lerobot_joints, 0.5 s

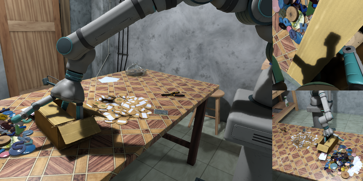R joints -28 50 15 59 22 43 121, 674 362 36, 10 34 -93, -26 -90 -36, 132, tips 0 -144 153, 38 19 178, -36 19 178. Camera 136 779 412, 46 -83 -33, -86 -50 7
{"j1.pos": -28.4, "j2.pos": 49.5, "j3.pos": 15.5, "j4.pos": 58.7, "j5.pos": 21.7, "j6.pos": 43.3, "j7.pos": 120.5, "grip.pos": 72, "thumb_x.pos": 0.0, "thumb_y.pos": -144.5, "thumb_z.pos": 153.1, "index_x.pos": 38.2, "index_y.pos": 18.8, "index_z.pos": 177.8, "middle_x.pos": -36.1, "middle_y.pos": 19.3, "middle_z.pos": 178.4}

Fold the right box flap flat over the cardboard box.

{"j1.pos": -27.3, "j2.pos": 42.5, "j3.pos": 15.3, "j4.pos": 63.9, "j5.pos": 17.5, "j6.pos": 47.4, "j7.pos": 123.0, "grip.pos": 72, "thumb_x.pos": 0.0, "thumb_y.pos": -148.0, "thumb_z.pos": 148.8, "index_x.pos": 35.9, "index_y.pos": 19.4, "index_z.pos": 178.5, "middle_x.pos": -35.1, "middle_y.pos": 20.3, "middle_z.pos": 178.5}
